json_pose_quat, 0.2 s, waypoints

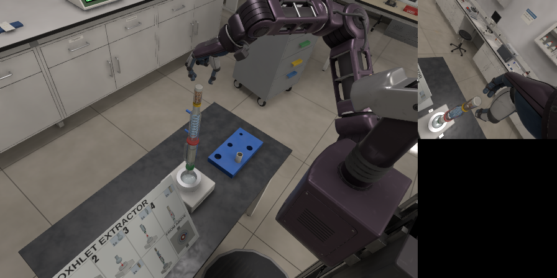R 470 6 1286, 0 0 -100, 86 51 0, 34, tips 13 16 105, 20 63 105, 5 63 105, -8 33 55, -18 33 50. Base. Camera 77 432 1709, 41 -52 -75, -69 -71 12
{"arm": {"position": [0.470, 0.006, 1.286], "rotation": [0.000, 0.497, 0.868, 0.001], "gripper": 0.034, "thumb": [0.013, 0.016, 0.105], "index": [0.020, 0.063, 0.105], "middle": [0.005, 0.063, 0.105], "ring": [-0.008, 0.033, 0.055], "little": [-0.018, 0.033, 0.050]}, "base": [0.000, 0.000, 0.000]}

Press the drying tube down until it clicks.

{"arm": {"position": [0.462, -0.028, 1.299], "gripper": 0.045, "thumb": [0.013, 0.010, 0.105], "index": [0.020, 0.068, 0.105], "middle": [0.005, 0.069, 0.105], "ring": [-0.008, 0.034, 0.055]}}
